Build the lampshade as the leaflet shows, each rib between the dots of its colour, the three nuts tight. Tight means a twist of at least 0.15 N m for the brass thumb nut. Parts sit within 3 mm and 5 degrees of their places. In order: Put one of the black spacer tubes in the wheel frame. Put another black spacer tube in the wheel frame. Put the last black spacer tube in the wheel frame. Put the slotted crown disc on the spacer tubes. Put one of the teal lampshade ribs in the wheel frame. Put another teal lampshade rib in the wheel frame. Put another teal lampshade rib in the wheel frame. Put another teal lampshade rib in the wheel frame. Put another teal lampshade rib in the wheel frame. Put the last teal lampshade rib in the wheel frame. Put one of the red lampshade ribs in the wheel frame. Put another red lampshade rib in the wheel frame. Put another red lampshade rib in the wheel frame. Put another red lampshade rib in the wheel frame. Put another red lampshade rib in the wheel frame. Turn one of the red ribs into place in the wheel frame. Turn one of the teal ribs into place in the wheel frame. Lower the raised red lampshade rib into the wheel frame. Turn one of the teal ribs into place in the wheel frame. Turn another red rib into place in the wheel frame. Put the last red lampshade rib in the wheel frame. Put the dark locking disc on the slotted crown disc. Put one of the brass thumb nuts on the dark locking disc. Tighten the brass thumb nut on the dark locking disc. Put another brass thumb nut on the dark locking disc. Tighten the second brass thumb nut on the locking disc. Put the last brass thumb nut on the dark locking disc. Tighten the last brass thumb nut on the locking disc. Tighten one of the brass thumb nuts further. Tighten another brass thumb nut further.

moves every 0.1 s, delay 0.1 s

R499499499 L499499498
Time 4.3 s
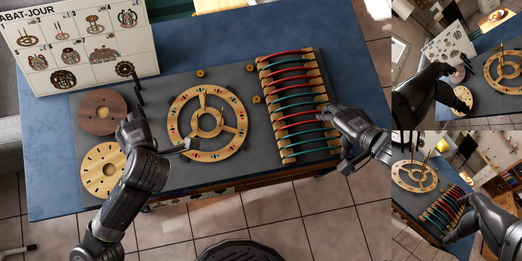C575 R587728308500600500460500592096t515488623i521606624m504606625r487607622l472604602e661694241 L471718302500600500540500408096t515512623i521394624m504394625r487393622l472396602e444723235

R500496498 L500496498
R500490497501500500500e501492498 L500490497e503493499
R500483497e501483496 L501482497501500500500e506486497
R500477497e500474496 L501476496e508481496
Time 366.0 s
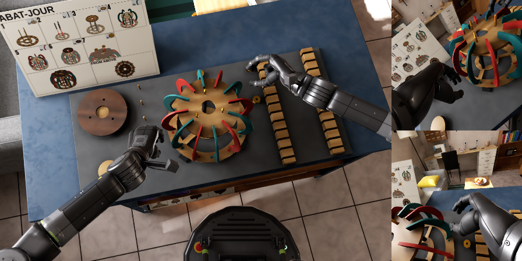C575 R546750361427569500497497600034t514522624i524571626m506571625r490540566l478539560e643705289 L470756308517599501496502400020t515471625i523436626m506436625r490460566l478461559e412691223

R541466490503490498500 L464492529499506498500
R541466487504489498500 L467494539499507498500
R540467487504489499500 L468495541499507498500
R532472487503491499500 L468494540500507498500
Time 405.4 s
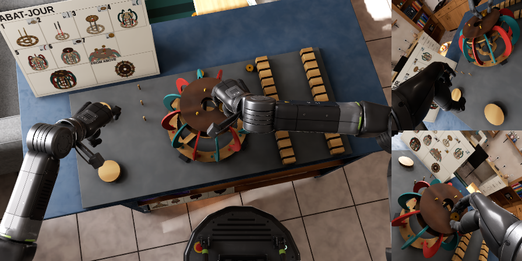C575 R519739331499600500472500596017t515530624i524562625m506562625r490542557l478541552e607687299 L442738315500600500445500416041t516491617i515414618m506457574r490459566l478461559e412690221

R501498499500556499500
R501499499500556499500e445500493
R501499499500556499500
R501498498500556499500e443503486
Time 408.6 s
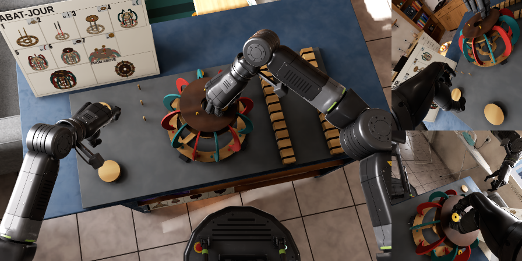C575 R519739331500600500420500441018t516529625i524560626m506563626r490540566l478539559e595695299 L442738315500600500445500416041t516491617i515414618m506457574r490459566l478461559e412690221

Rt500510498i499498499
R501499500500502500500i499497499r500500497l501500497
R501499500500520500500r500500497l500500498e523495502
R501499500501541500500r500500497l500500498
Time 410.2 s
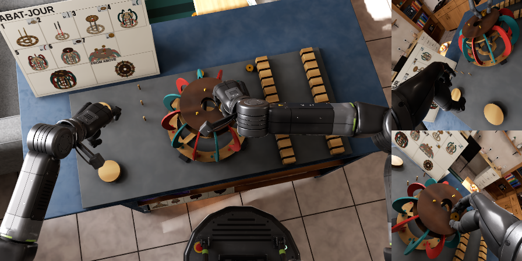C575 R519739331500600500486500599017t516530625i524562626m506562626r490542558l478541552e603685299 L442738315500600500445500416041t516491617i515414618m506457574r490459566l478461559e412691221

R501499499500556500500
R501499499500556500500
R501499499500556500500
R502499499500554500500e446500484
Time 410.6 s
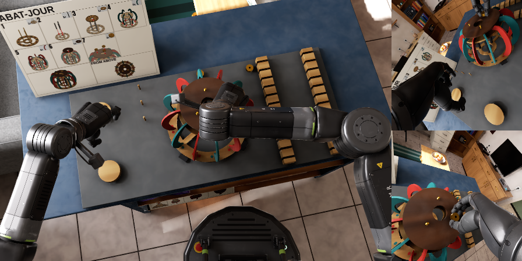C575 R519739331499600501562500578017t516530625i524561626m506562626r490542558l478541552e582689296 L442738315500600500445500416041t516491617i515414618m506457574r490459566l478461559e412691221

R502499498500537499500
R501499498500516499500t500507498m500496498r500501499
R502499499500504500500t500503499i500498499m500498499
R502499499500499501500t500499500i500501500m500501500r500499500
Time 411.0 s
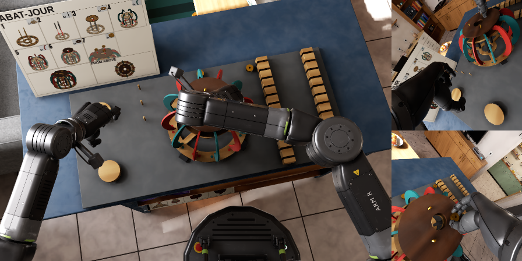C575 R519739331500600500585500553017t516530625i524561626m506562625r490542557l478541552e573688293 L442738315500600500445500416041t516491617i515414618m506457574r490459566l478461559e412691221

R501499499500482500500t500499500r500499500
R501499499500460500500t500499500i500502500m500502500e532488511
R501499499500448500500t500498500i500502500m500502500
R502500498500445500500t499495500i500505500m500504500r500500501
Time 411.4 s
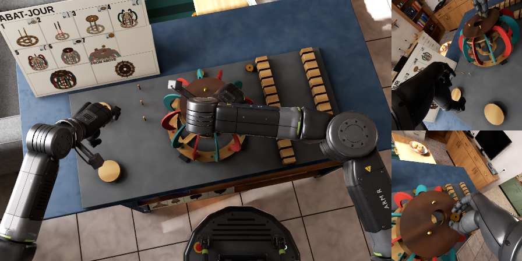C575 R519739331500600500552500585021t516528625i524564626m506565626r490541558l478541552e585684297 L442738315500600500445500416041t516491617i515414618m506457574r490459566l478461559e412690221

R502500499500444500500t499495500i500506500m500505500r500500502l500500502e549508510
R501500499500444500500t498496500r500499506l501497503
R501500499500445500500i500502500l501499505
R501500499500444500500m501500500r500500504e542506500
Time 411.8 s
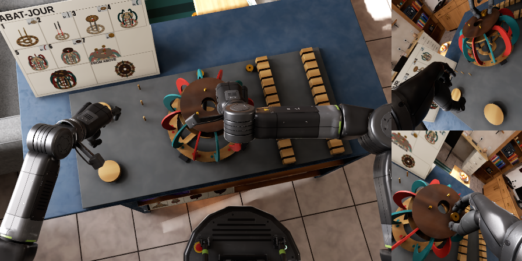C575 R519739331501600500475500597030t516524625i524569626m506569626r490540563l479539556e605687299 L442738315500600500445500416041t516491617i515414618m506457574r490459566l478461559e412691221

R501500500500448501500r500500502l500500503
R501500500499452501500i500499500r500500502l500500502
R501499500499455501500t499500500
R501499501500457501500r500500501
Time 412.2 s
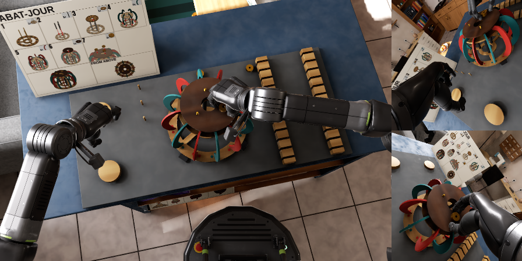C575 R519739331501600500418501557030t515523625i524569626m507569626r490540565l479539559e616690299 L442738315500600500445500416041t516491617i515414618m506457574r490459566l478461559e412691221

R501499501500458501500t500501500
R501500500500458500500
R501500499500457500500e478513501
R501500499500455500500t500504500i500495500m500496500
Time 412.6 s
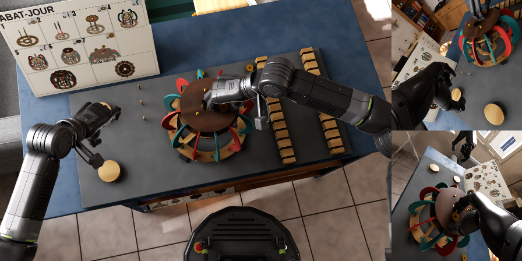C575 R519739331500600500400500507029t515524625i524568626m507569626r490540566l479539559e615696299 L442738315500600500445500416041t516491617i515414618m506457574r490459566l478461559e412691221

R501500499500450500500t500506500i500494500m500494500
R501500499500451500500t500506500i500494500m500494500e449491498
R501499498500469501500t500505500i500493500m500494500
R501499499501489500500t499500500i500494500m500499500
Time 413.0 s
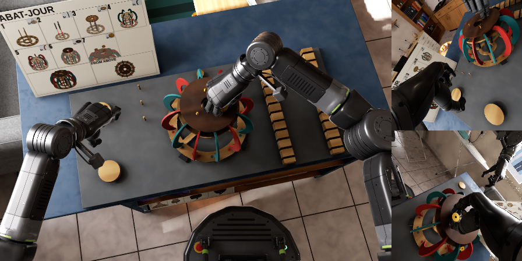C575 R519739331499600500419499442019t516528625i524562626m507563626r490540566l479539559e596695299 L441738315500600500445500416041t516491617i515414618m506457574r490459566l478461559e412690221

Rt500504499i499498499m500498499
Rt500509497i499498498m500497498r500500499l500500499
R502500500500500500500t500510497m500496498r500500497l501500497
Ri499496499
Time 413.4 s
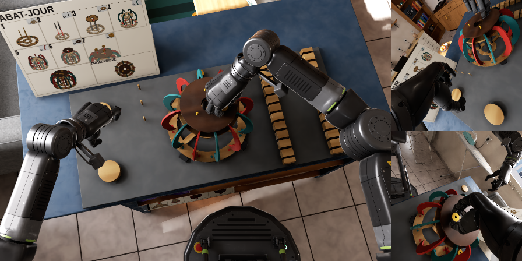C575 R519739331500600500420500441017t516530624i524561625m507563626r490540564l479539558e595695299 L442738315500600500445500416041t516491617i515414618m506457574r490459566l478461559e412690221

R501499499500505500500m499495498r500500497l501501497
R501499500501525500500t500507498r500500497e529495503
R501499500501543500500t500508498l500500498
R502499499500549501500m500496499r500500497l500500498
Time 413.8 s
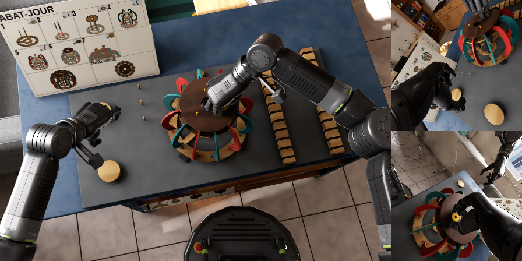C575 R519739331501600501405501468017t515530624i524561626m506562625r490540561l479540555e606694299 L442738315500600500445500416041t516491617i515414618m506457574r490459566l478461559e412690221

R502499500500548501500e533479499
R501499500500544501500
R501499500500541501500t502507499m500495498r500501499l500501499
R502499499500540501500
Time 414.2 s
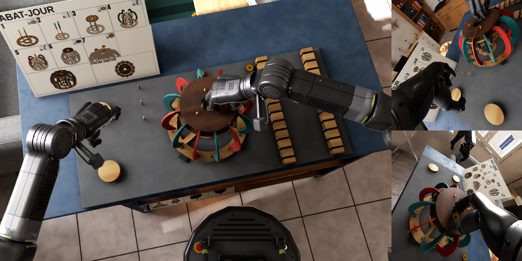C575 R519739331500600500405500531017t514530624i524561626m506563626r490540559l479540553e616684299 L442738315500600500445500416041t516491617i515414618m506457574r490459566l478461559e412690221

R502500499500540500500e497486499
R501500499500541500500r500501499e491510502
R501500499500544500500e483525504
R502500500500550500500
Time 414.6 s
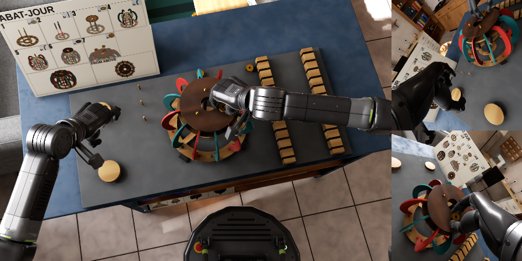C575 R519739331500600500438500579017t514530624i524561626m506563626r490542558l478541552e614685299 L442738315500600500445500416041t516491617i515414618m506457574r490459566l478461559e412691221

R502499499500554500500
R501499499500556499500
R501499499500556499500e447499496
R502499499500556500500
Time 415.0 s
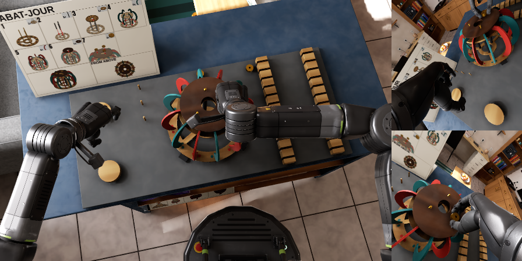C575 R519739331500600500512500599017t515530625i524561626m506563626r490542558l478541552e596686299 L442738315500600500445500416041t516491617i515414618m506457574r490459566l478461559e412691221

R502499499500556500500e447499489
R501499499500556500500
R501499498500550499500
R501499498500531499500
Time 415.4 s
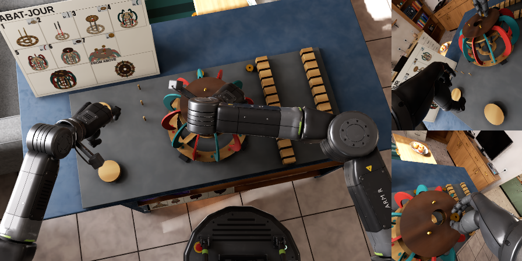C575 R519739331500600500579500561017t514530625i524561626m506563625r490542558l478541552e576688294 L442738315500600500445500416041t516491617i515414618m506457574r490459566l478461559e412690221

R502499498500511500500t502505499i499497499m500497499
Rt501501500i500499500m500499500
R501499498500495500500t500499500i500501500m500501500
R501499499500476500500t500499500i500502500e516493507
